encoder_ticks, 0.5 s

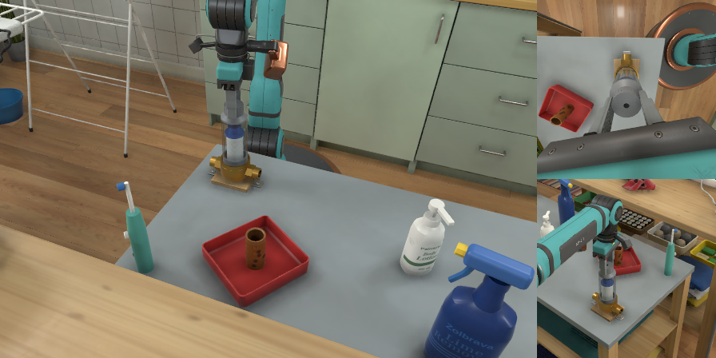R joints -30 -19 111 0 87 -93, 409 203 207, 0 0 -100, -84 -54 0, 43. Camera 1043 818 713, -61 -49 -63, -64 77 2
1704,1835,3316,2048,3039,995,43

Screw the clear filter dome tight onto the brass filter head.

1704,1836,3319,2048,3037,1835,33
